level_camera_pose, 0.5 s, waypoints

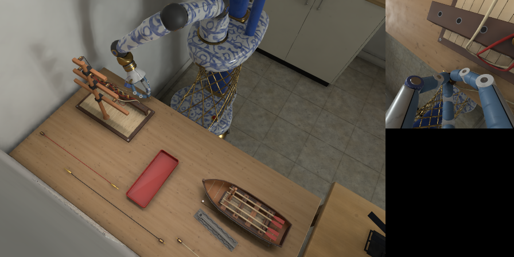R -163 1111 772, 43 82 -38, -62 57 53, 6, tips 0 -9 144, 12 3 144, -12 3 144. Base. Camera 1152, 5 88 47, 100 -6 0
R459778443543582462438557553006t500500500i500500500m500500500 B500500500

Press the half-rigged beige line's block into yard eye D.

R459775443544582462438558553000t500507496i483495490m518495491
